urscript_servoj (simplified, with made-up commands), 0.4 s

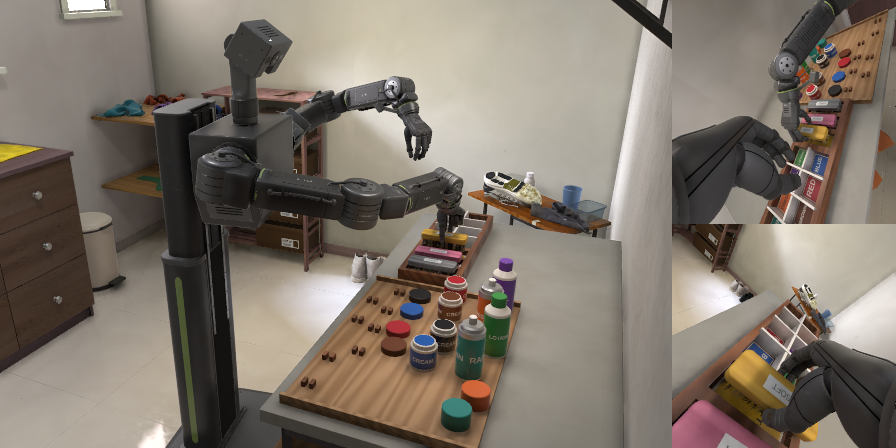R joints 80 -7 -87 54 94 -53 -25, 539 194 93, 0 0 -100, 16 99 0, 36, tips 12 14 105, 20 62 105, 5 62 105, -8 36 47, -18 35 43. L joints 142 87 -122 115 -69 70 163, 429 332 273, 0 -1 -100, -71 71 -1, 15, tips 13 -25 105, 20 -53 105, 5 -54 105, -9 -34 55, -18 -33 50. Torso joints 681. Base. Camera 622 -1353 734, -23 90 -37, 97 24 0
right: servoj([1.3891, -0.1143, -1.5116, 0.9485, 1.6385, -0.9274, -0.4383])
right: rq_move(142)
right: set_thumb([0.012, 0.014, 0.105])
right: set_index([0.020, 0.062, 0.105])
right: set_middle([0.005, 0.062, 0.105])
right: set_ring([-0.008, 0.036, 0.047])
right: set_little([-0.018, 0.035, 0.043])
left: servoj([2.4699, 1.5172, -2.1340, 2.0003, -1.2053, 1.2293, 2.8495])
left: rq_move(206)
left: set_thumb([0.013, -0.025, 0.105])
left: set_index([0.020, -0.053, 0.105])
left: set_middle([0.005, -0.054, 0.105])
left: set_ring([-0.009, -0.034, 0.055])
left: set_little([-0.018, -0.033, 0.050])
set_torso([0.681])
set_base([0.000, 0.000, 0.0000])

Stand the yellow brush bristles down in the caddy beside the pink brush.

right: servoj([1.3686, -0.1240, -1.5154, 0.9273, 1.6328, -0.9151, -0.4554])
right: rq_move(189)
right: set_thumb([0.014, 0.034, 0.100])
right: set_index([0.018, 0.052, 0.103])
right: set_middle([0.004, 0.052, 0.102])
right: set_ring([-0.008, 0.035, 0.047])
left: set_thumb([0.012, -0.025, 0.104])
set_base([0.000, 0.000, 0.0001])
